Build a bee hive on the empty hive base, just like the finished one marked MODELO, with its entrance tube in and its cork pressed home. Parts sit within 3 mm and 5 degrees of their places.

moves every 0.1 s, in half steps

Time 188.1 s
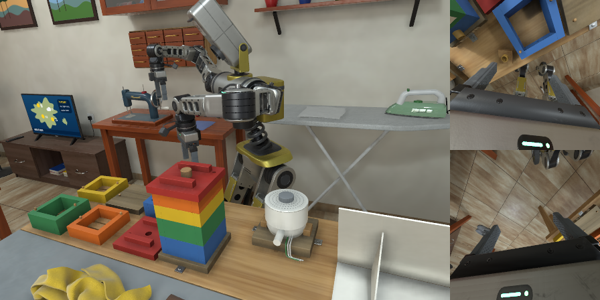C522 R418579612500600500545500411110e465536671 L465616493500600500459500591110e508551438

B507500576
B507500578
R500500500 L502500501 B506501578
B506501577
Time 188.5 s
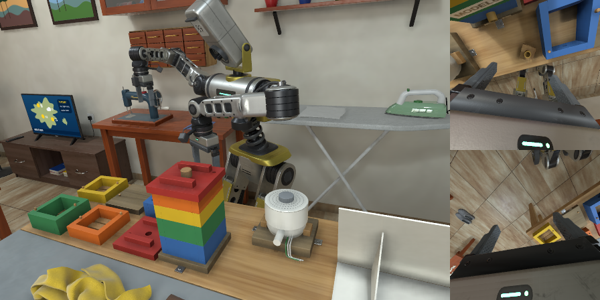C522 R408579588500600500563500422110e438536652 L479616481500600500441500581110e535551436

B506500574
B506500569
B506500563
B505500557
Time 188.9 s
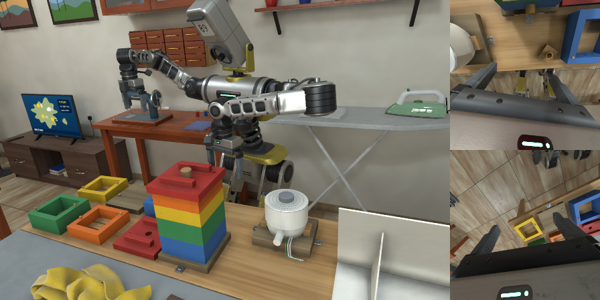C522 R402579558500600500579500439110e418536630 L497616471500600500424500565110e559551440

B504500549
B503501540
B503501530
L498500499 B502500520
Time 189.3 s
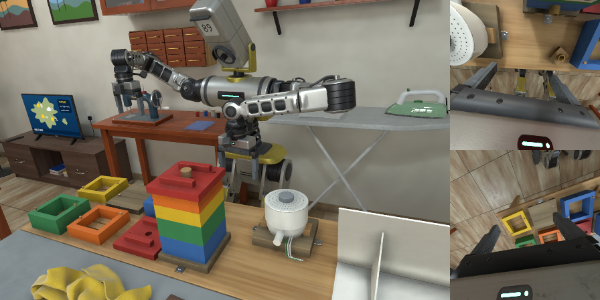C522 R402579545500600500585500448110e409536616 L505616468500600500417500556110e573551445

R499500502 L497500500 B501499510
R499500504
hold
R500500500
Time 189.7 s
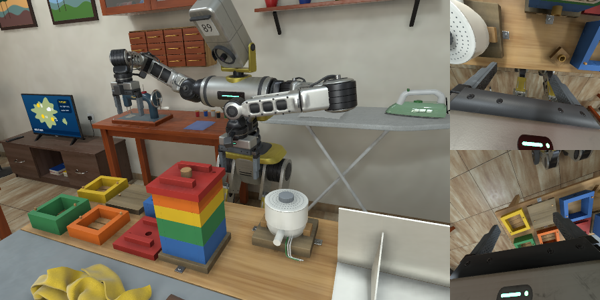C522 R402579543500600500586500449110e408536614 L506616468500600500416500555110e574551446

hold
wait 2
R500502500
R496506499498502499500
R492516497498506496500
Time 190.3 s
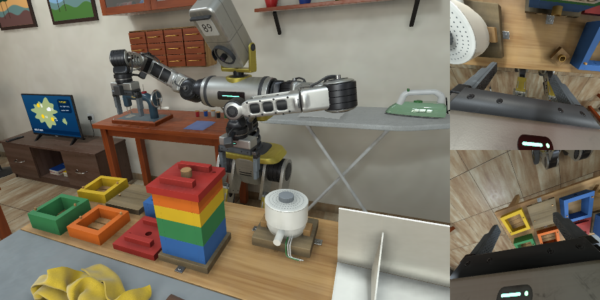C522 R402579543500600500586500449110e407537614 L506616468500600500416500555110e574551446

R489526495497508493500e484534501
R487536491496510492500e478550499
R485548487494510491500e476560495
R488558479494510488500e475564487
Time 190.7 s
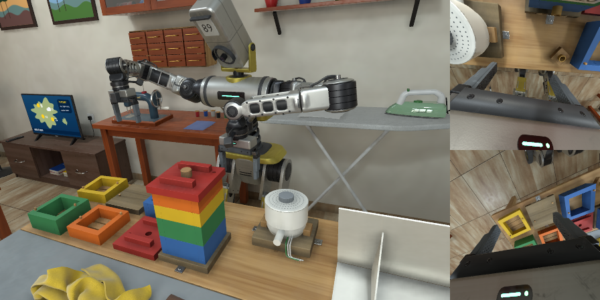C522 R399587541506600496582493443110e403547614 L506616468500600500416500555110e574551446

R494566471496510488500e472572480
R501572461499510487500e470578469
R510578451499506487500e471586458
R520580441500502490500e473588444
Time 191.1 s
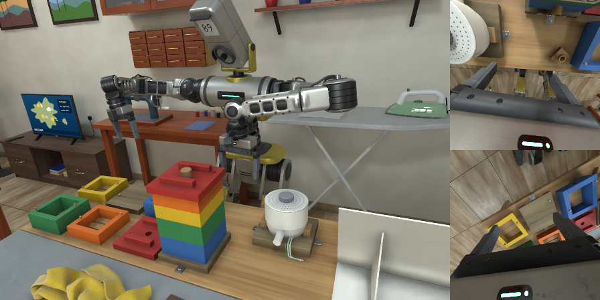C522 R399603533516598493577483438110e397564607 L506616468500600500416500555110e574551446

R530578433500500493500e477570435
R542572427502496497500e481562423
R552566424504492501500e485558414
R557560423505488503500e490546410
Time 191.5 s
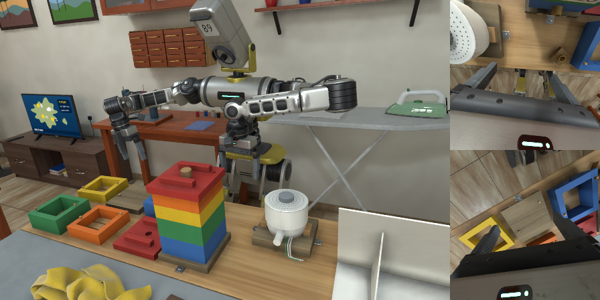C522 R407619517519598496578482440110e392579590 L506616468500600500416500555110e574551446

R558550426503486507500e497536407
R559542431502486511500e502526411
R557534437501486513500e506516416
R551526445500486514500e508508423
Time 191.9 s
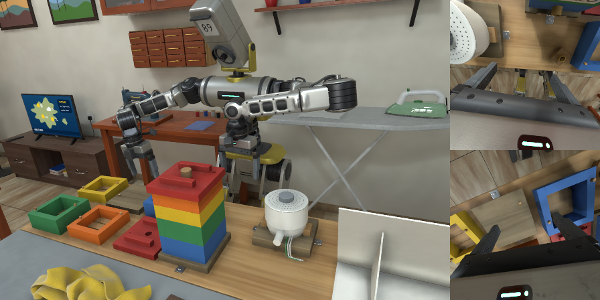C522 R420629501512599500585490449110e392585569 L506616468500600500416500555110e574551446

R544520455500488514500e510504434
R538514463498488513500e510500444
R530510472497490510500e510496455
R519506479497494508500
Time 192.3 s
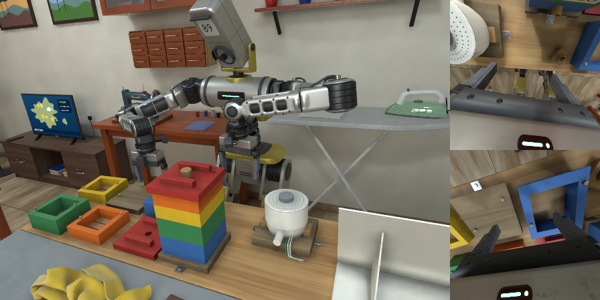C522 R428633493502600501590498457110e394585556 L506616468500600500416500555110e574551446

R510504490499496504500
hold
hold
hold
R500500500498500499460
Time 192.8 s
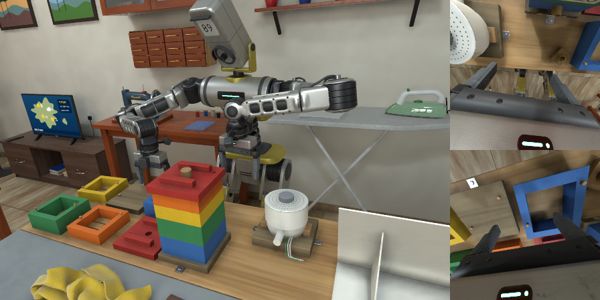C522 R429633491500600500591500458110e395586554 L506616468500600500416500555110e574551446

R500500500500500500460
R500500500500500500460
R501500498500500500460
R500500500500500500468
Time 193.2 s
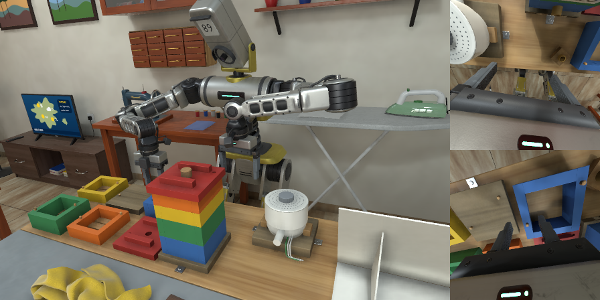C522 R430633491500600500591500458038e395586554 L506616468500600500416500555110e574551446

hold
R500512500
R502534497
R502550497
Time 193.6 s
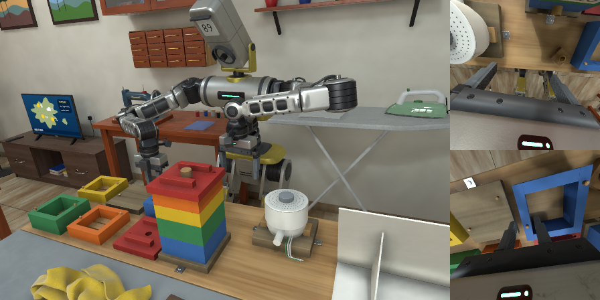C522 R430636491500600500591500458036e395587554 L506616468500600500416500555110e574551446

R503556500
R501550498
R500542500
R500528500
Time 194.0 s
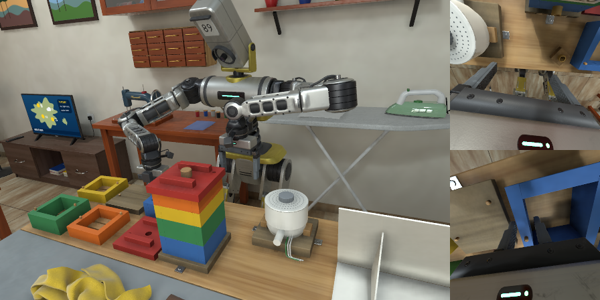C522 R430647491500600500591500458036e397591555 L506616468500600500416500555110e574551446

R500514500
hold
hold
R500500500499498502464
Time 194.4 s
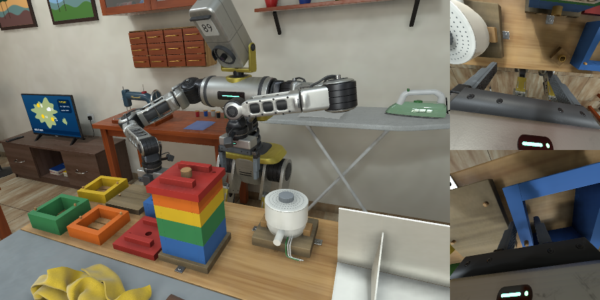C522 R430649491500600500591500458036e397592555 L506616468500600500416500555110e574551446

hold
hold
hold
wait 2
R499478502
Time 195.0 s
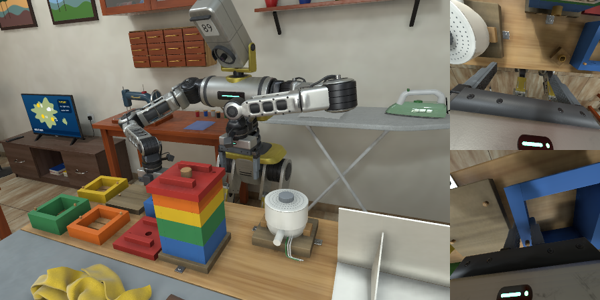C522 R430649491500600500591500459020e397592555 L506616468500600500416500555110e574551446

R495452504
R480428508
R459420520
R434436531
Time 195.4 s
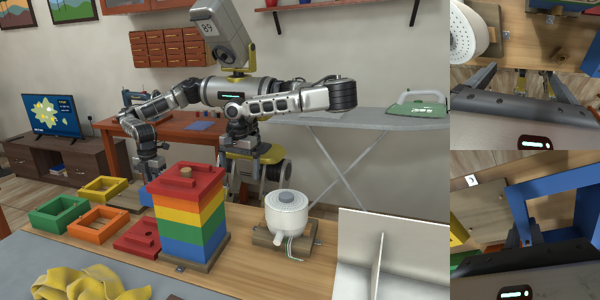C522 R425636493499600500591501459020e394586558 L506616468500600500416500555110e574551446

R412462541
R402488545
R400506547
R406516546
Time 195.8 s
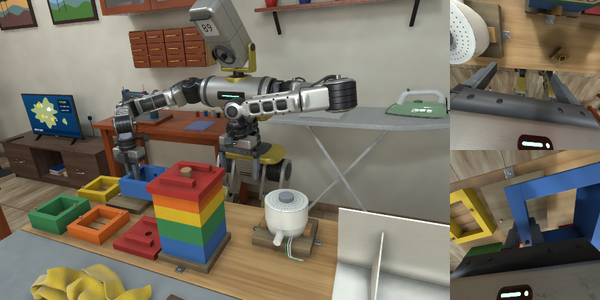C522 R405632503500600500591500459020e390580574 L506616468500600500416500555110e574551446

R414522542
R438526529
R463526518
R484516508
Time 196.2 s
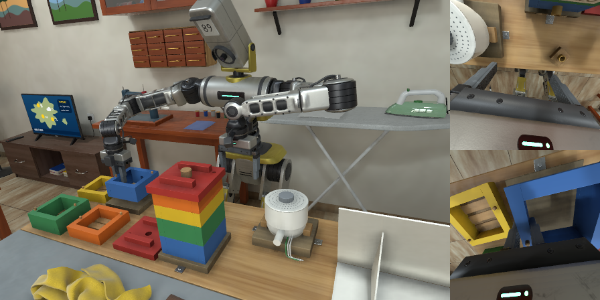C522 R391638510499600500591501459020e391578582 L506616468500600500416500555110e574551446

hold
hold
hold
hold
R502506501
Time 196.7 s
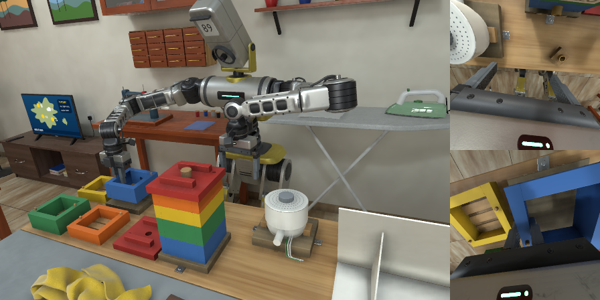C522 R390638511499600500591501459020e391578583 L506616468500600500416500555110e574551446

R502514501500500497500
R502518501
R500516500498500499500
R500514500
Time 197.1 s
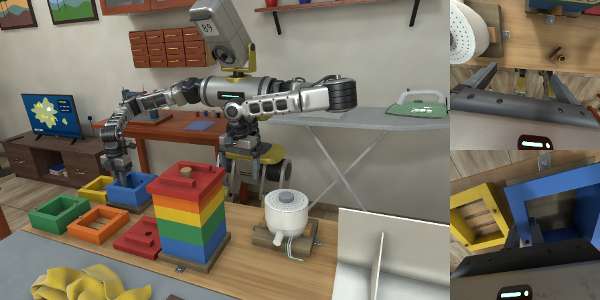C522 R390643511500600499591500459020e391579583 L506616468500600500416500555110e574551446

R502512501
R501508498
hold
hold
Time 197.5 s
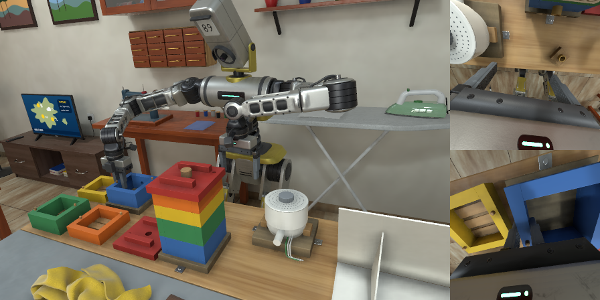C522 R390644511500600500591500459020e391580583 L506616468500600500416500555110e574551446

R500502500500500500524
R500500500
hold
hold
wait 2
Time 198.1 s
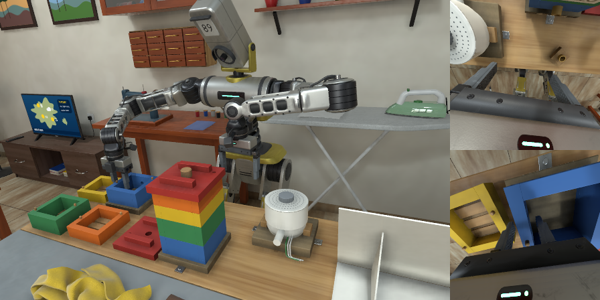C522 R390644511500600500591500459044e391580583 L506616468500600500416500555110e574551446

R500482500
R500462500
R502448501
R497444498500504500500
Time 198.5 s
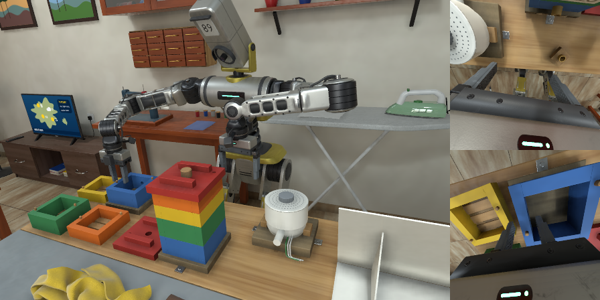C522 R390635511500600499591500458044e391578583 L506616468500600500416500555110e574551446

R476444488500526503500
R453448479503550507500
R438468470502568511500
R430488467502580514500
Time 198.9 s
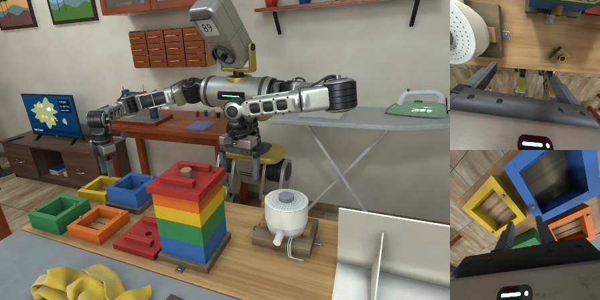C522 R379626506494600502566506425044e390577578 L506616468500600500416500555110e574551446

R429498469500584514500
R427502468497584518500
R427506468493584520500
R428508466491584520500
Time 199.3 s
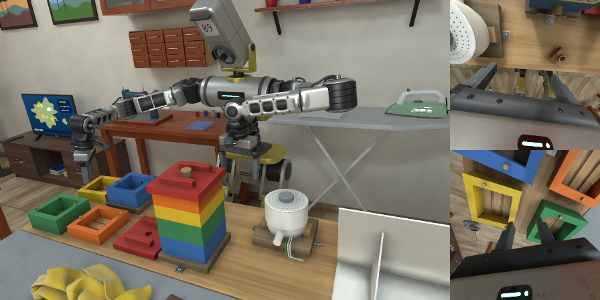C522 R364627499484598507507508401044e390578567 L506616468500600500416500555110e574551446

R428512466491582520500
R433518470492574519500
R449524476492548514500
R463526483494522508500
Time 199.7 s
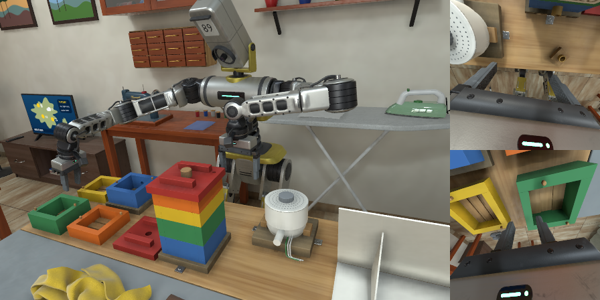C522 R351631494477597510462501408044e393579554 L506616468500600500416500555110e574551446

R479518492
hold
R501502498
hold
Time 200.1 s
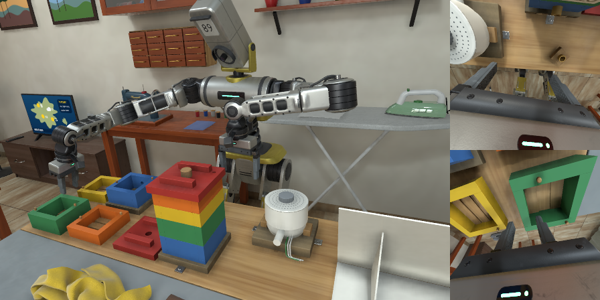C522 R349632493477597510461500408044e394580552 L506616468500600500416500555110e574551446

hold
hold
R500522500
R500546500502500501500
R500556500
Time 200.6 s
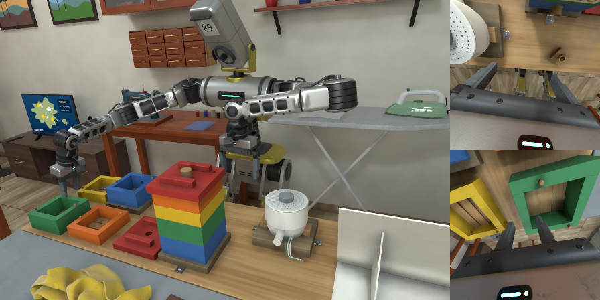C522 R349637493476597510461500408044e394582552 L506616468500600500416500555110e574551446

R499554502
R499548502
R500538500
R501520498
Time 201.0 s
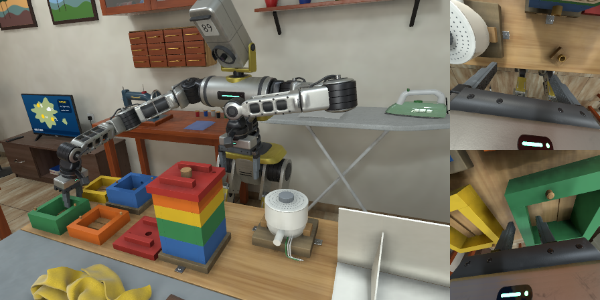C522 R349648493476596511461500408044e396586550 L506616468500600500416500555110e574551446

hold
R500500500
R500500500500500500460
R500500500500500500460
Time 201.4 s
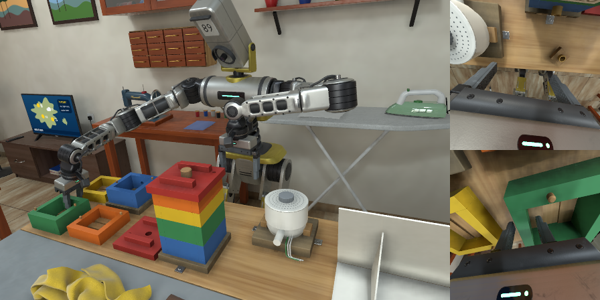C522 R349648493476596511461500408029e396586550 L506616468500600500416500555110e574551446

R500500500500500500460
R500500500500500500480
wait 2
R500480500
R500460500
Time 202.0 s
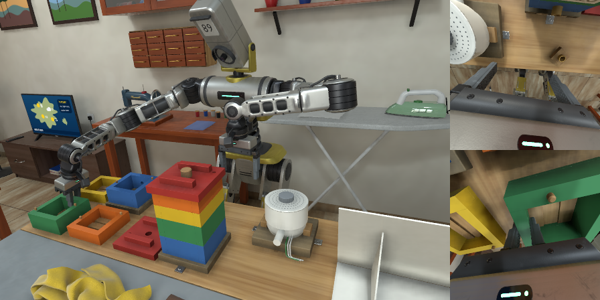C522 R349647493476596511461501408020e396585551 L506616468500600500416500555110e574551446

R501442498497502500500
R508432499497508500500
R514432500500538500500
R520436502500570500500
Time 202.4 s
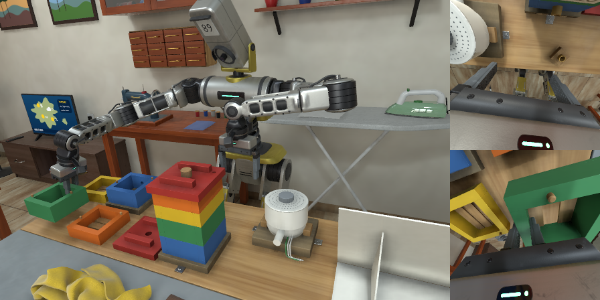C522 R351634493478597514449501414020e394580551 L506616468500600500416500555110e574551446

R528446502499586502500
R531454505499588502500
R535462503500590500500
R540468502500590500500
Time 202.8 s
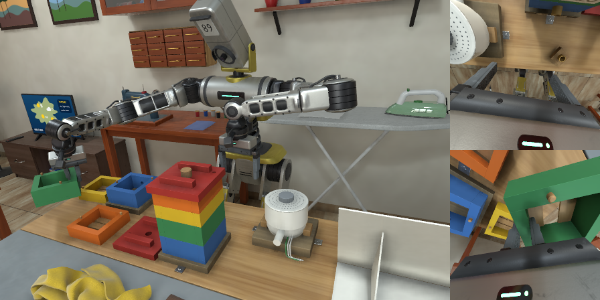C522 R358624494492596525406501465020e396576544 L506616468500600500416500555110e574551446

R546472498499588502500
R547476499500590503500e497488500
R552484500500590500500e488478514
R552488500500590500500e485478528
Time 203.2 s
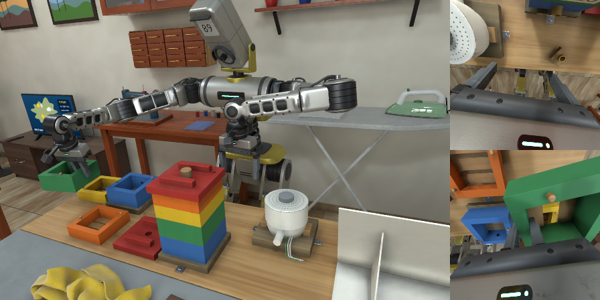C522 R367619494507596526403500524020e396574544 L506616468500600500416500555110e574551446

R551492497500590500500e483476534
R552496495500590500500e483482542
R551498497502590501500e485498546
R551498497502590501500
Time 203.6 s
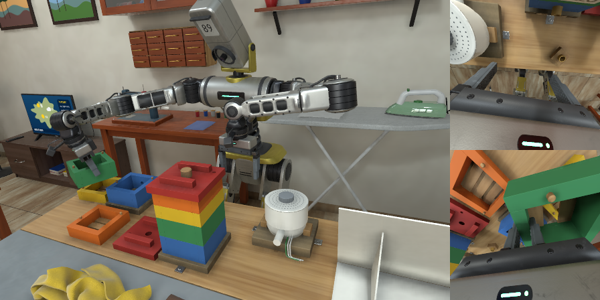C522 R380618493523596514448500585020e392571553 L506616468500600500416500555110e574551446

R550500496500590500500
R550502496500590500500
R551504494500588500500
R550508496501582498500
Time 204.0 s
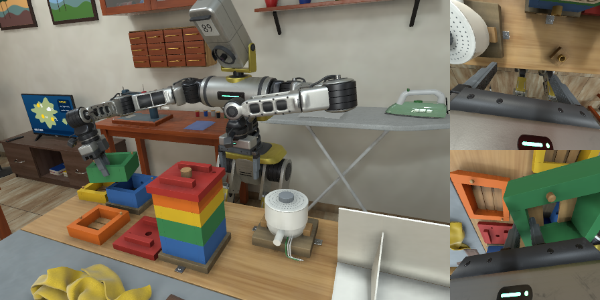C522 R391618491526597496514501599020e390573564 L506616468500600500416500555110e574551446

R544516497501556498500
R537524499501528498500
R523518499501512498500
R507504500
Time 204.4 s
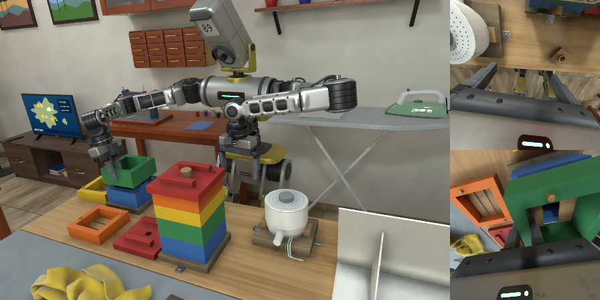C522 R398623491524596489541500591020e390575569 L506616468500600500416500555110e574551446

hold
hold
R500508503
R500516503503500500500
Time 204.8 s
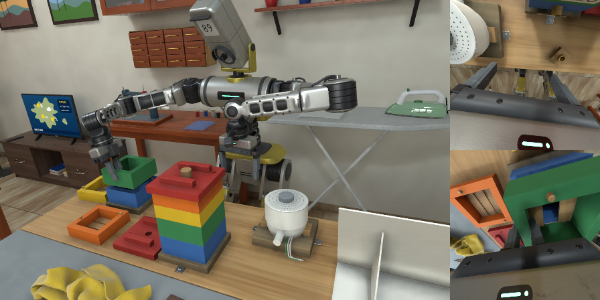C522 R399624491524596489542500591020e390575569 L506616468500600500416500555110e574551446

R500518503
R500516500503500500500
R500516500
R500514500
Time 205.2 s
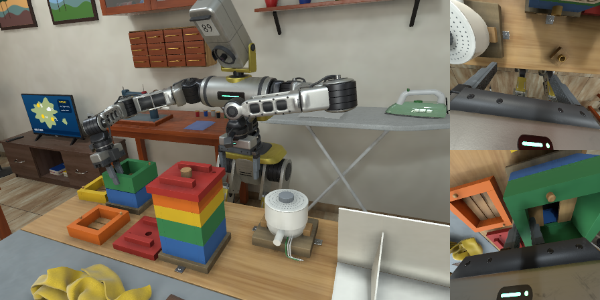C522 R398628491524596490542499591020e390577568 L506616468500600500416500555110e574551446

hold
hold
hold
R500502500500500500524
R500500500
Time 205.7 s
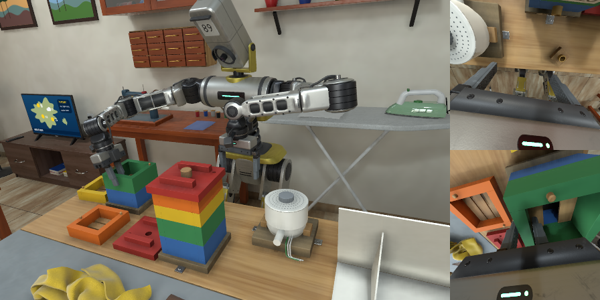C522 R398628491524596489542500591042e390577569 L506616468500600500416500555110e574551446

hold
hold
hold
hold
R500480500
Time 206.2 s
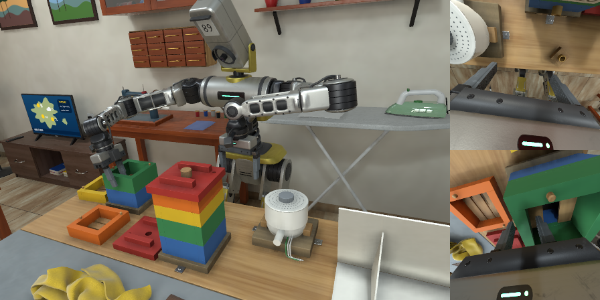C522 R398628491524596490542499591044e390577569 L506616468500600500416500555110e574551446

R500458500
R500442500
R495434504502500501500
R464434516504498505500
